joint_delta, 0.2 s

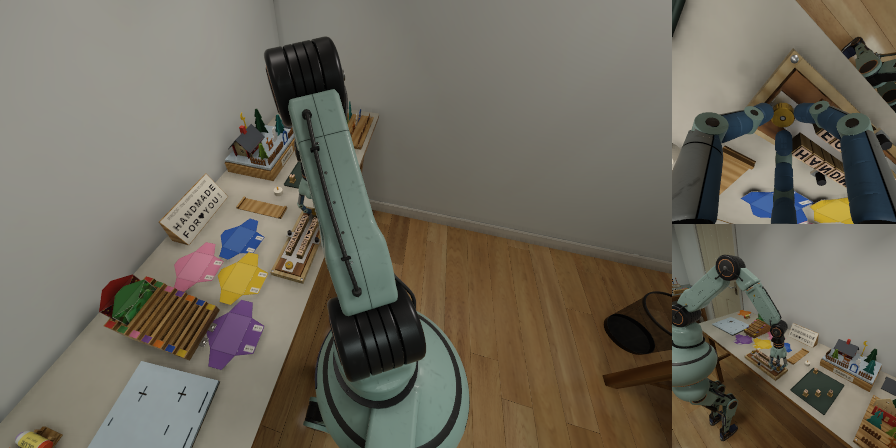R joints 58 40 101 11 35 -167, 247 -440 56, 0 0 -100, -18 98 0, 24, tips 0 -20 147, 17 10 147, -18 10 147. Torso joints 283. Base. Head -73 51. Camera -6 137 728, 18 -61 -77, -96 -29 0

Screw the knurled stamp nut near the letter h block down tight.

R500501500501499502498t500503500i498499500m502499500 B500500500 E500500
